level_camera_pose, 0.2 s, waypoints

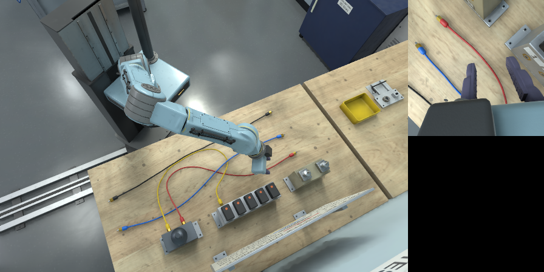R 246 878 306, 58 81 -9, -15 -1 -99, 43. Camera 975, 1 91 42, 100 -1 0
R562719326558581491485499401043

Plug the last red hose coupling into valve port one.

R570720332559581501502499400043
